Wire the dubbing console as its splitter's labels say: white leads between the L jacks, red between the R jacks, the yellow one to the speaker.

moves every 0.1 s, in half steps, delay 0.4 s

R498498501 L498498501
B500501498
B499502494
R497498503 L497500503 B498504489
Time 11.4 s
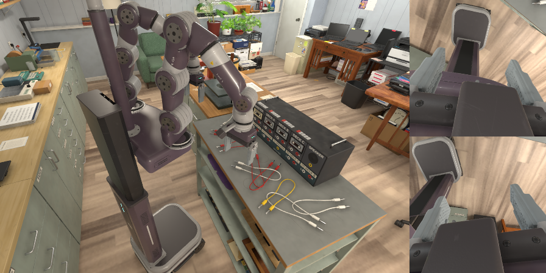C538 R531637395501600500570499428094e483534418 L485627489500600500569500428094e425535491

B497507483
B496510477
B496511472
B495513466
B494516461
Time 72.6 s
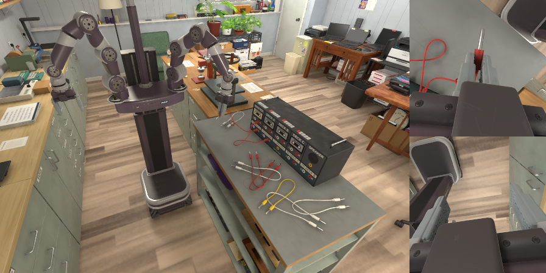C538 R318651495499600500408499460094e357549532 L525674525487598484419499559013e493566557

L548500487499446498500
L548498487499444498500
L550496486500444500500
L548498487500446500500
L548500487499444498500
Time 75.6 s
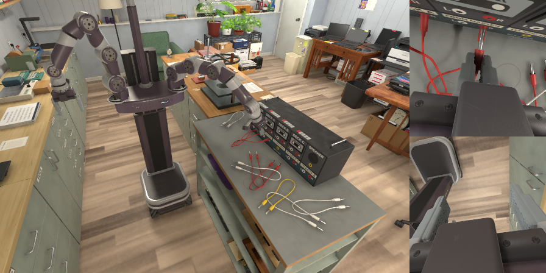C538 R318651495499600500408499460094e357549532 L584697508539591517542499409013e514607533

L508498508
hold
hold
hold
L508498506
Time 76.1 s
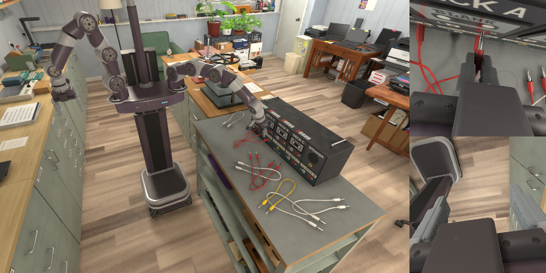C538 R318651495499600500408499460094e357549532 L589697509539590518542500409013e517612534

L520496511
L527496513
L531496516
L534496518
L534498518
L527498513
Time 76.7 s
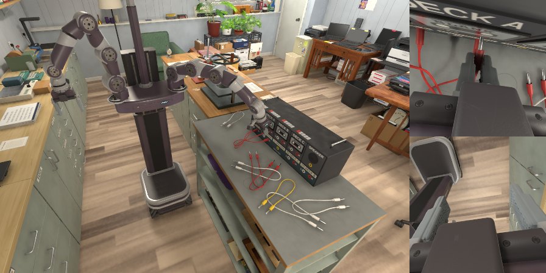C538 R318651495499600500408499460094e357549532 L591697510538591518542500409013e519615535

hold
hold
L519498509
L505498505
L496498499
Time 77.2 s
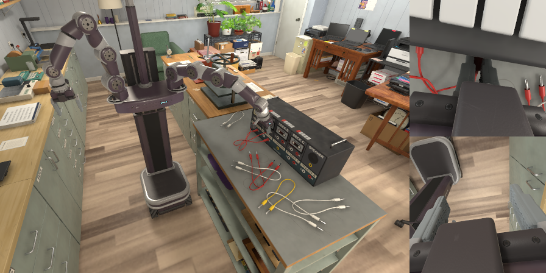C538 R317652495500600500408500461094e357549532 L595697511537591518542501409013e520619536

L491498498
hold
hold
hold
L494498502500498500514
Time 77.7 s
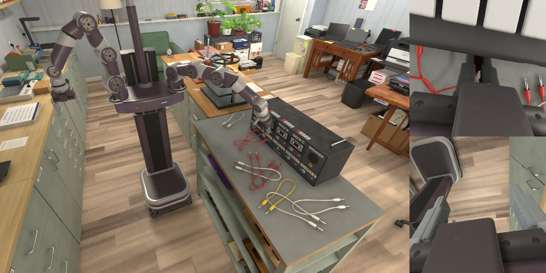C538 R318651495499600500408499460094e357549532 L595697511539590518542500409013e519615536

hold
L496496501500500500500
hold
L494486500500502500500
L481462497501504502500
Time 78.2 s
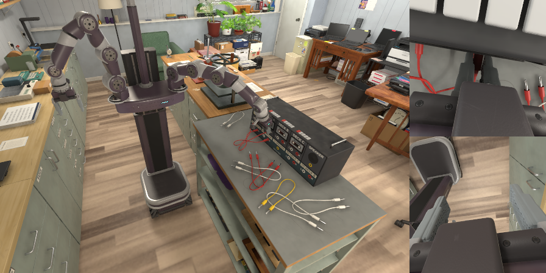C538 R318651495499600500408499460094e357549532 L594697511539590518542500409027e519616535

L471456506499516504500
L463470525497534511500
L461486540496546516503
L464494543496550516500
L466498543497552518500
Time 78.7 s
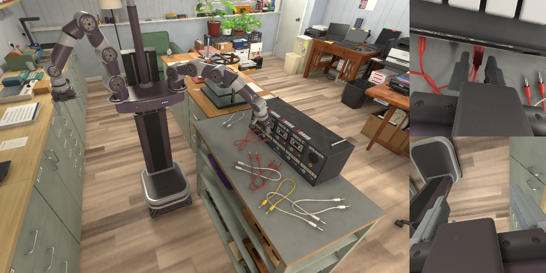C538 R318651495499600500408499460094e357549532 L592692510539591517539500408027e517607536

L466498541498552517500
L464496541502552514500
L464496543503552512500
L464496543503552510500
L464498543502552508500
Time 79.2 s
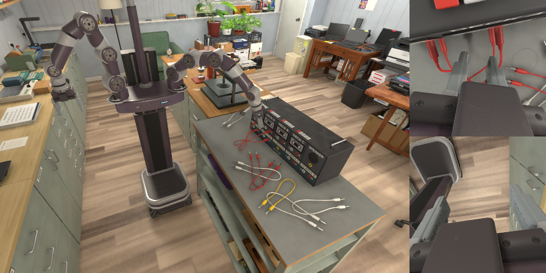C538 R318651495499600500408499460094e357549532 L582690521530595499496500400030e516592548

L462498544502554506500
L464498543501554502500
L464500543500554500500
L462500544501554502500
L464498541501554502500
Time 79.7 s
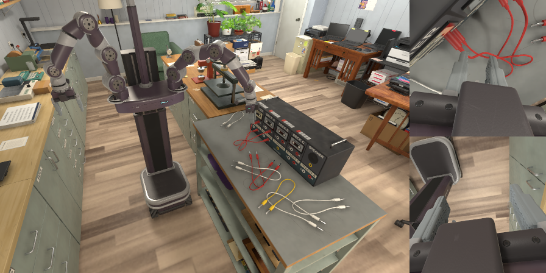C538 R318651495499600500408499460094e357549532 L573690532519598489450500414030e514585557

L464498543500556500500
L464498543500556500500
L464498543500554500500
L462500544500554500500
L464500543500554500500
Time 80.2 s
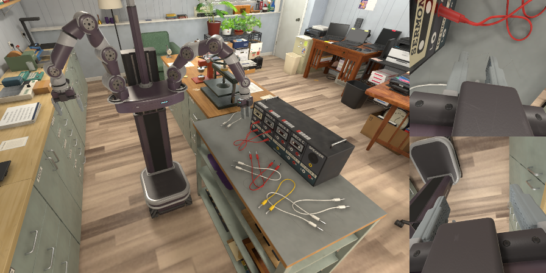C538 R318651496499600500408499460094e357549532 L563689544511598482414500449030e512580566

L466500541500554500500
L466506541500554500500
L469516538498554501500
L470530533496552501500
L477544529494552502500
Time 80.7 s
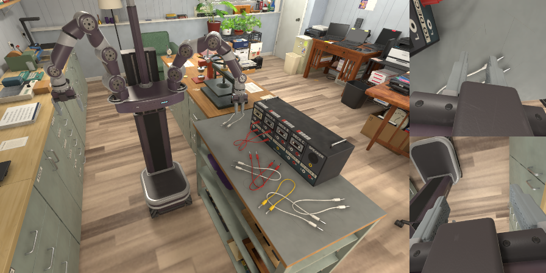C538 R318651496499600500408499460094e357549532 L554690556501598478400500497030e510579573

L482560524493552504500
L484562519493546504500
L489552513493536504500
L494532508495522504500
L495514504
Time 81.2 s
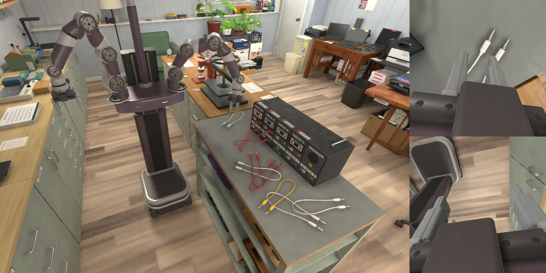C538 R318651496499600500408499460094e357549532 L546698565488597477411500546030e515587579

hold
hold
hold
hold
L496520493493502506500
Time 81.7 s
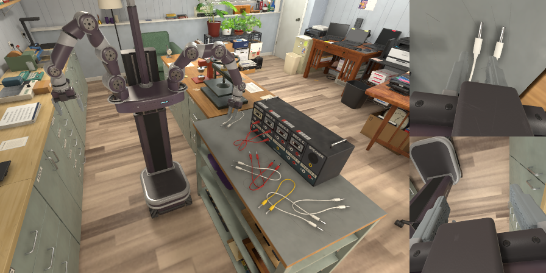C538 R318651496499600500408499460094e357549532 L544708567479595476424500565030e519594580

L490542488488502510500
L491554490488500510500
L494556493490500509500
L495542495
L498522499
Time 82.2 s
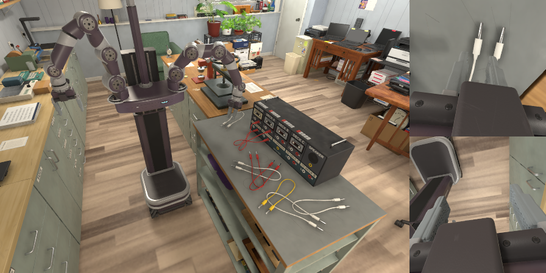C538 R318651496499600500408499460094e357549532 L543711566477594474425500566030e521599581

L498506501
hold
hold
hold
hold
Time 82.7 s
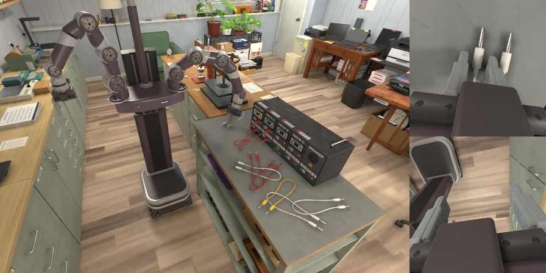C538 R318651496499600500408499460094e357549532 L542722565472591468425500566030e525609582

L499498498500500500470
hold
hold
hold
L498494501
L498472501499498498500
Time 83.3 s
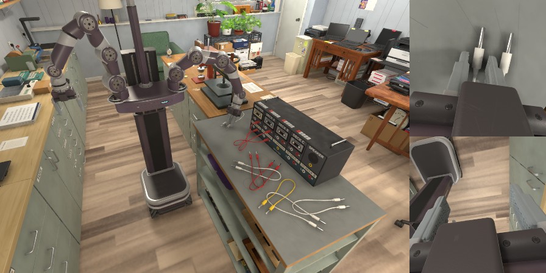C538 R318651496499600500408499460094e357549532 L542722565472591468425500566013e525609582

L500446500501494498500
L501422496505478496500
L502406491509462495500
L501404489511454495500
R498500499 L503404489513450494500
L506406490513448496500
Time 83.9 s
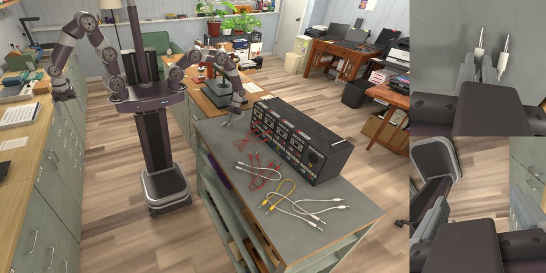C538 R318651496499600500408499460094e357549532 L543714565475591468422500563013e521599582

L507410488514448498500
L510420485513450501500
L513432480511450501500
L519448472507448502500
L525466464504446501500
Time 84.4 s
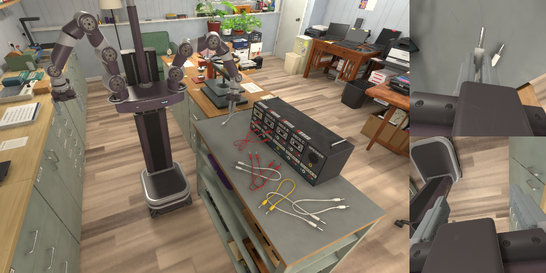C538 R318651495499600500408499460094e357549532 L544689562495596472402501522013e505575578

L530484458502446501500
L533494454500446500500
L535498453500448500500
L535500453500446500500
L533500454500446500500
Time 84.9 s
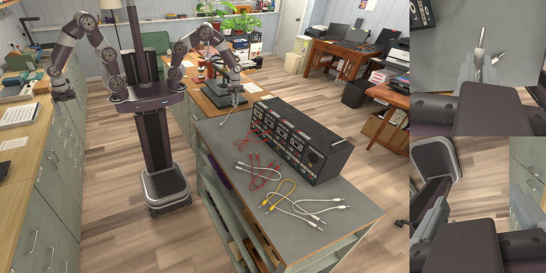C538 R318651495499600500408499460094e357549532 L549675555506598480404500473013e499567572

L533498454499446498500
L533498454499446498500
L535498453499446498500
L535498453500446500500
L533498454500446500500
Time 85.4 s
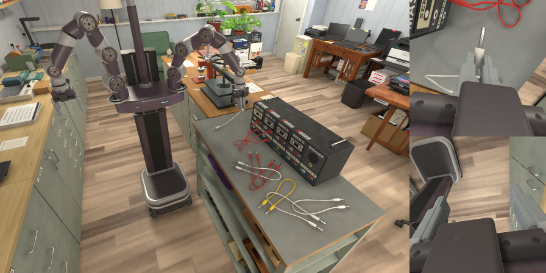C538 R318651495499600500408499460094e357549532 L559675542514598486428500430013e503570563

L533498454499446498500
L533498454499446498500
L531506456498446494500
L529516461499446490500
L524532468500450484500
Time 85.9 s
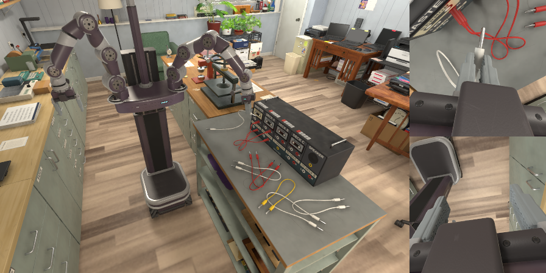C538 R318651495499600500408499460094e357549532 L568675529520598495471501404013e507576554

L520550474502452477500
L515570479505456474500
L513586486508462475500
L510604493505476482500
L506614500502490491500
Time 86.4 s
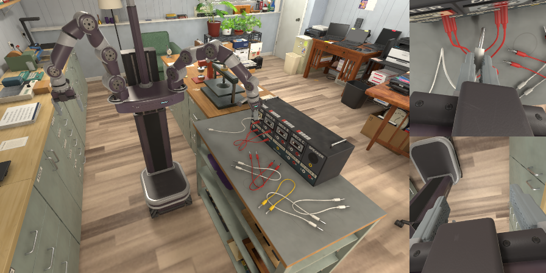C538 R318651495499600500408499460094e357549532 L576680518528596506519501402013e511588543

L504598505
L502570506
L499536504
hold
hold
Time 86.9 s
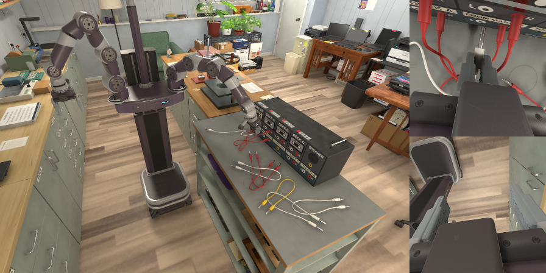C538 R318651495499600500408499460094e357549532 L579707515538590519542501409013e515610535

hold
L509500510
L519500516499500498500
L521500515
L517498510
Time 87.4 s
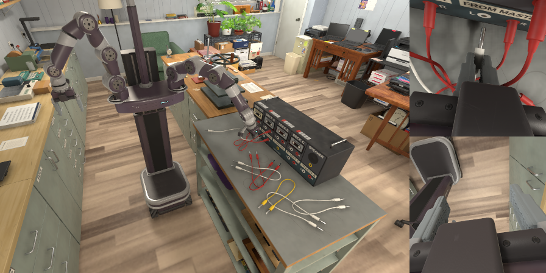C538 R318651495499600500408499460094e357549532 L580713515539590518542500409013e516614535

L510496506
hold
hold
hold
L508498506
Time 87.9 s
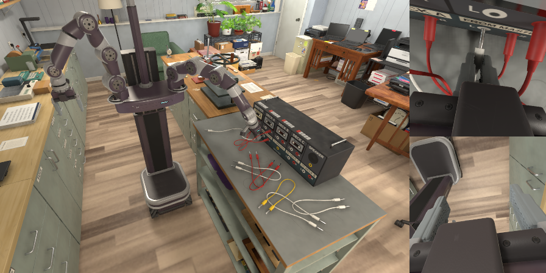C538 R318651495499600500408499460094e357549532 L584714518539590518542500409013e518616537

L520498511
L525498514
L532496518
L532498518
L536498519
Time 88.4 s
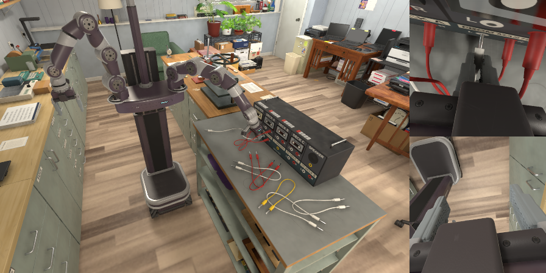C538 R318651495499600500408499460094e357549532 L586714519539590518542500409013e519617537

L531498516
hold
hold
L517498510
L505498505
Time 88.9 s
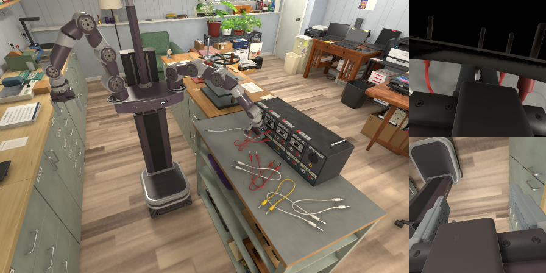C538 R317651495500600500408500461094e357549532 L590714521538591517542500409013e521620539

L494498500
L491498498
hold
hold
hold
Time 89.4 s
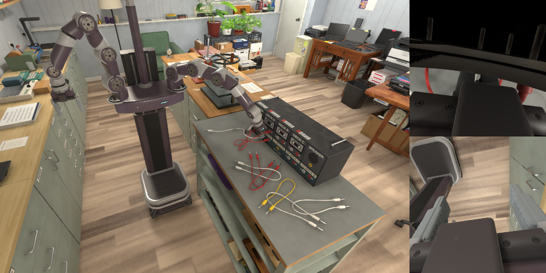C538 R318651495499600500408499460094e357549532 L590714521539590517542499409013e520619539

L492498502500498500514
L492498500
hold
hold
L498494501
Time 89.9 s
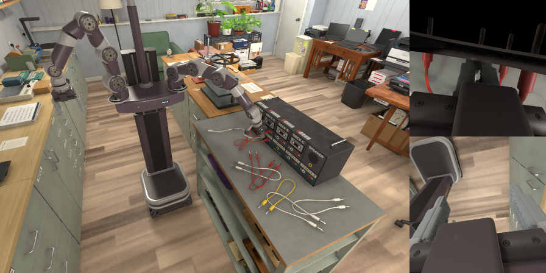C538 R319651495499600500408499460094e357549532 L590714521540590518542499409013e520618539

L489474497
L475448490501502502503
Re500502500 L458422489501510502500e476410496
L447406488499520504500
L448414498498534509500
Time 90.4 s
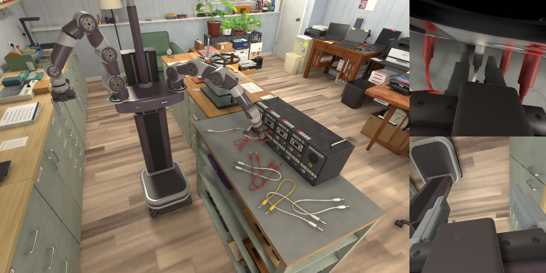C538 R318651495499600500408499460094e357549532 L588712520540590518542499409027e519616538

L455434510497546513500
L463446516498554517500
L467452517500554516500
L469456517500554516500
L467456515500554516500
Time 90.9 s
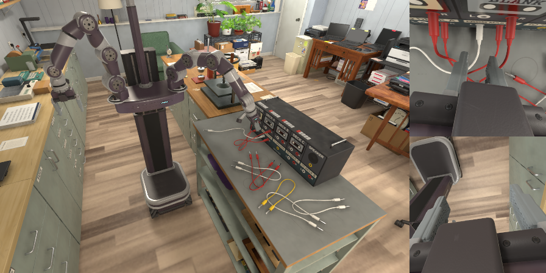C538 R318651495499600500408499460094e357549532 L576691518538592507519500402030e511591542

L465460516502554514500
L465464516503556512500
L463472515505556509500
L462480513504556507500
L458488512502556506500
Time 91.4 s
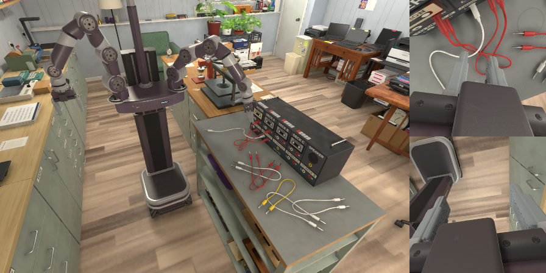C538 R318651495499600500408499460094e357549532 L568679522525596492469500405030e507577551

L456494512501556502500
L456496512500556500500
L458496512500554500500
L456498512501556502500
L455500510501556502500
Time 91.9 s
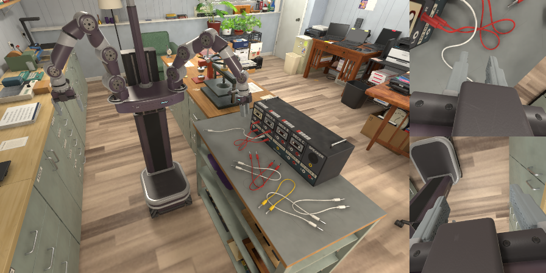C538 R318651495499600500408499460094e357549532 L557675526515598485426501433030e503571556

L455500510500556500500
L458498512500556500500
L456498512501556502500
L456500512500556500500
L458500512500554500500
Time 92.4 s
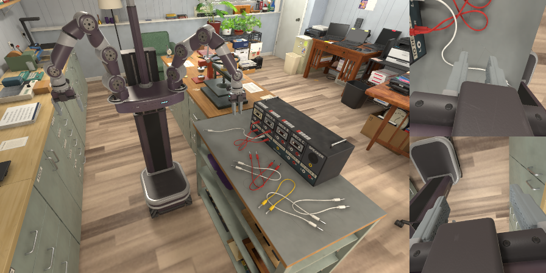C538 R318651495499600500408499460094e357549532 L546675529505598480402501479030e499567559

L458498512500554500500
L455498510501554502500
L455500510501556502500
L460506511500556500500
L463512510498554501500
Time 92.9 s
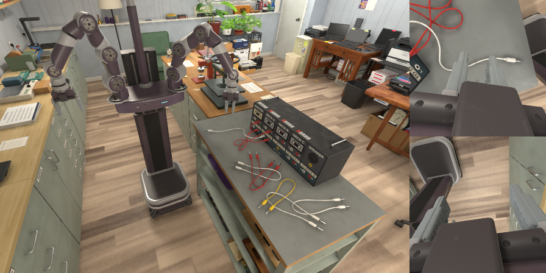C538 R318651495499600500408499460094e357549532 L534674532495598480405501530030e496565561

L467524509499556502500
L473534507499556502500
L479548506497554505500
L485558504497554505500
L488566503497554505500
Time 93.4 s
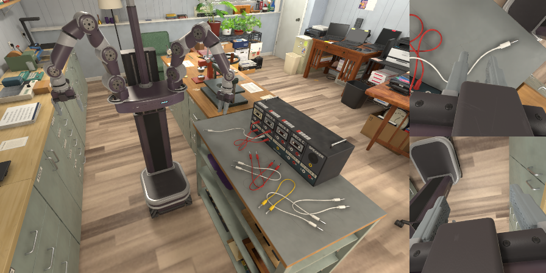C538 R318651495499600500408499460094e357549532 L523678534484598486433500574030e495566560

L488568503497554505500
L488570503498554507500
L490566503500552506500
L491554505499542504500
L493540504499532502500
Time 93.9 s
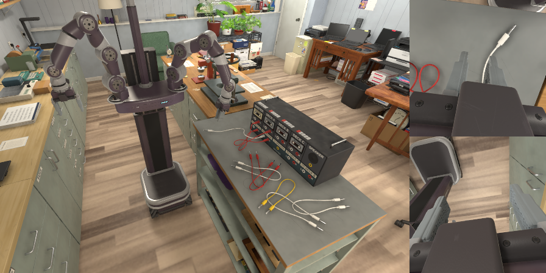C538 R318651495499600500408499460094e357549532 L519694536474596495479500598030e504578554

L496522501500518500500
hold
hold
hold
B499500500
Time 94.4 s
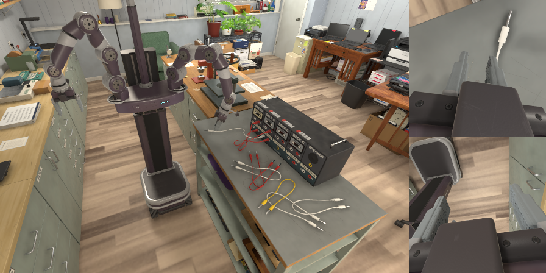C538 R318651495499600500408499460094e357549532 L517707536469595505514500599030e510589548

B490500500
B477500500
B468500499
B471500499
B483500500
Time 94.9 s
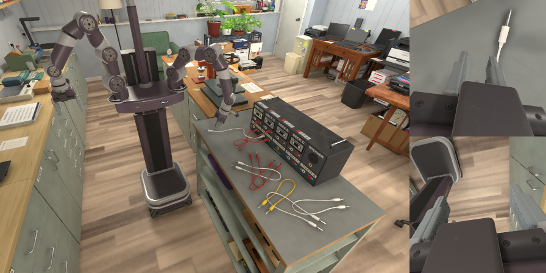C538 R318651496499600500408499460094e357549533 L517707536469595505514499599030e509589549

L502502493
hold
hold
hold
hold
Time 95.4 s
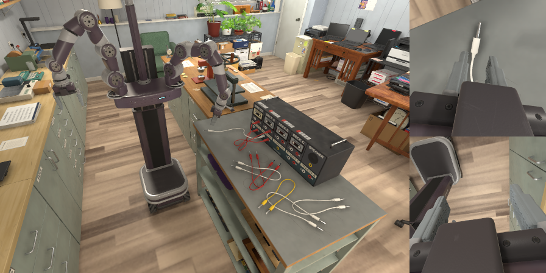C538 R312651509500600499408499461094e352549544 L511706549470595504514501599030e504589559

hold
hold
hold
hold
L499504496
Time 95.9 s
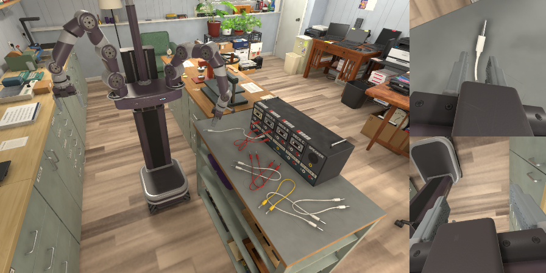C538 R313651507499600499408499461094e352549543 L512707548470595504514500599030e505589559

L495506497
hold
hold
hold
L491520505500502508500
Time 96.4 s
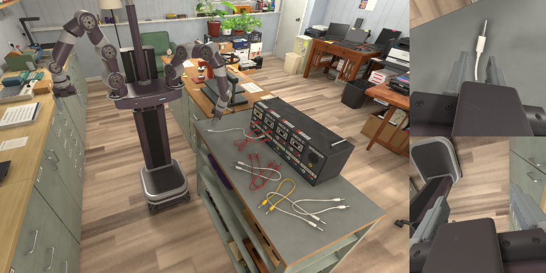C538 R313651507499600500408499461094e352549543 L512708547469595505514500599030e505590559

L484542511502504516500
L484556511503504518500
Re500498500 L488558510502502514500e514566498
L493542506e502548501
Re502502501 L495522504e497524503
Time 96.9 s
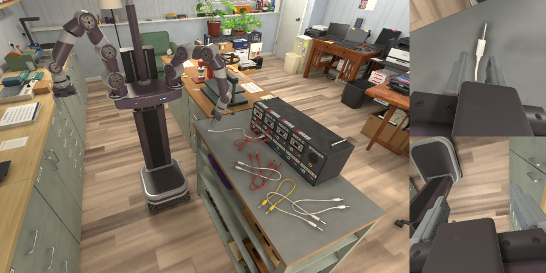C538 R313651507500600500408499461094e352549543 L510712548464593506516500599030e507595558

L496508501
hold
hold
hold
L498502501500500500470
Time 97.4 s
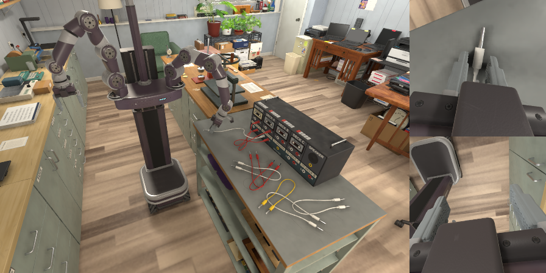C538 R313651507499600499408499461094e352549543 L508722549458591507516500599030e509606558

hold
hold
hold
L499488502
L499462502500498500500
L502436501499486498500
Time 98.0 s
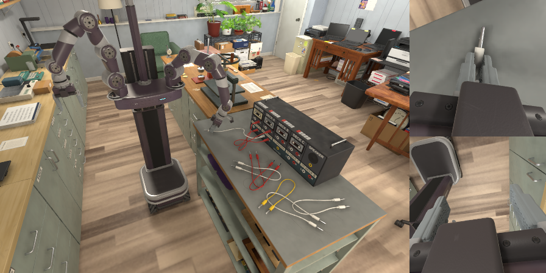C538 R313651507499600500408499461094e352549543 L508722549459591507516500599012e509606558

L504422499500466494500
L504422499499452490500
L504424501501448489500
L506428500502448491500
L510428499504448491500
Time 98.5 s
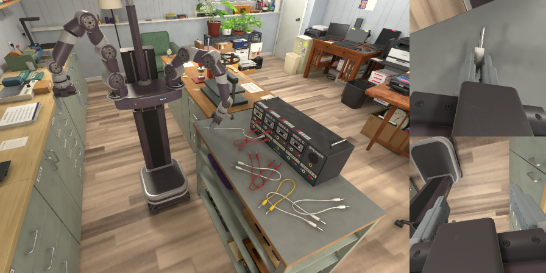C538 R313651507499600500408499461094e352549543 L509713549460592504509500600012e506595561

L510430499504448491500
L508430500506446490500
L510434499506446492500
L514440498507448494500
L518452497505448496500
